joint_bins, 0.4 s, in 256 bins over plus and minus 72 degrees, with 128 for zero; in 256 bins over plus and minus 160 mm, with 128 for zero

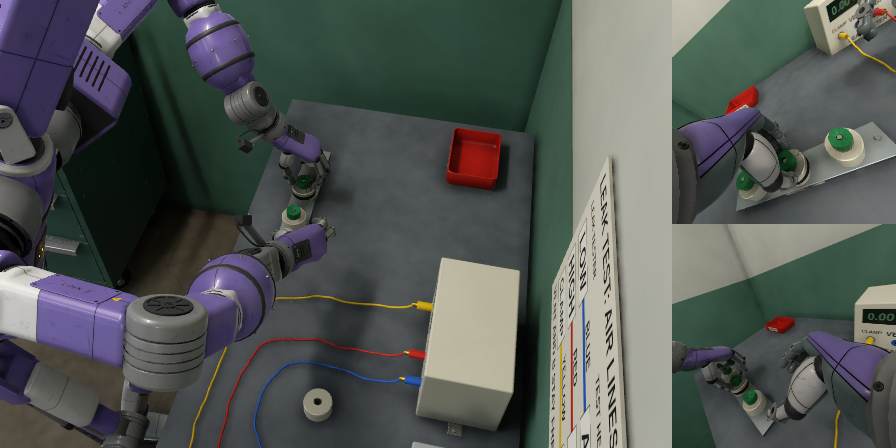R joints 127 21 -129 108 164 17 -1, 468 124 935, -24 73 -64, 95 31 0, 57, tips 15 11 124, 24 83 126, 6 83 125, -10 40 67. L joints -24 116 12 121 -153 33 -86, 457 322 859, 0 0 -100, -100 -1 0, 36, tips 15 -21 124, 23 -72 126, 6 -72 126, -10 -41 66. Torso joints 424. Base. Camera 590 -684 1937, -4 64 -77, 100 7 0

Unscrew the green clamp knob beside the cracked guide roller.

128 128 128 128 128 128 128 154 128 128 128 128 128 128 128 128 128 128 128 128 128 128 128 128 128 129 129 62 128 124 128 128 134 128 128 134 128 128 128 128 128 128 128 128
